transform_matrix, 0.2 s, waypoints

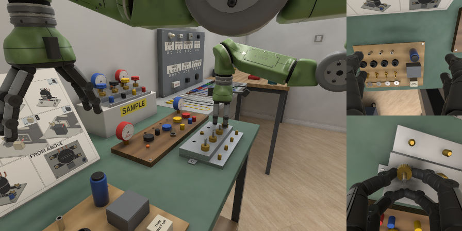R 424 -198 29, 0 0 -100, -37 93 0, 18, tips 19 -16 146, 18 18 146, -18 5 142, -18 -5 142. L 529 323 194, 0 0 -100, 0 -100 0, 126, tips 18 74 147, 18 -74 147, -18 -74 147, -18 74 147. Base. Camera 156 473 323, 55 -76 -35, -81 -59 0
right matrix: -0.931 -0.366 0.001 0.424 -0.366 0.931 -0.003 -0.198 0.000 -0.003 -1.000 0.029; gripper: 0.018; thumb: 0.019 -0.016 0.146; index: 0.018 0.018 0.146; middle: -0.018 0.005 0.142; ring: -0.018 -0.005 0.142
left matrix: 1.000 0.000 -0.002 0.529 0.000 -1.000 0.001 0.323 -0.002 -0.001 -1.000 0.194; gripper: 0.126; thumb: 0.018 0.074 0.147; index: 0.018 -0.074 0.147; middle: -0.018 -0.074 0.147; ring: -0.018 0.074 0.147
base: 0.000 0.000 0.000

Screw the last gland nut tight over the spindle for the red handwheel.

right matrix: -0.989 0.148 -0.002 0.425 0.148 0.989 -0.003 -0.206 0.001 -0.003 -1.000 0.029; gripper: 0.003; thumb: 0.019 0.011 0.133; index: 0.018 -0.020 0.125; middle: -0.018 -0.019 0.127; ring: -0.018 0.019 0.128
left matrix: 1.000 0.000 -0.001 0.529 0.000 -1.000 0.001 0.323 -0.001 -0.001 -1.000 0.193
